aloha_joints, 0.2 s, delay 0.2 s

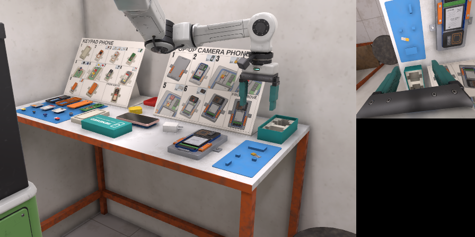R joints -30 62 90 110 -63 -99 -77, 670 -197 140, 0 0 -100, 1 100 0, 82. Torso joints 485. Base. Camera -297 -547 432, 79 52 -32, 55 -84 -1
[-0.522, 1.075, 1.575, 1.918, -1.100, -1.731, -1.349, 0.87, 0.485, 0.000, 0.000, 0.000]

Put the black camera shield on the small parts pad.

[-0.795, 1.051, 1.747, 2.026, -1.030, -1.651, -1.244, 0.25, 0.484, 0.000, 0.000, 0.000]
